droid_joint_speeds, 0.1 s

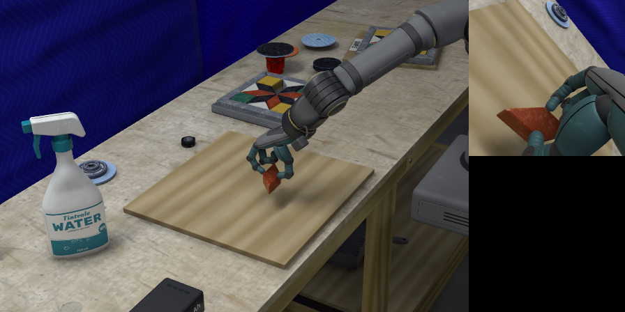R joints -78 29 -21 85 -28 51 76, 371 417 66, 0 0 -100, 100 1 0, 17, tips 14 18 92, 15 58 92, 5 37 54. Torso joints 510. Base. Camera -273 1466 802, 50 -72 -49, -83 -55 -4

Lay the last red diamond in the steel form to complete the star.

[0.24, -0.47, -0.17, 0.71, -0.14, -0.52, -0.14, 0.97, 0.000, 0.000, 0.000, 0.000, 0.000, 0.000, 0.000, 0.010, -0.005, 0.000, 0.000, 0.000, 0.00]
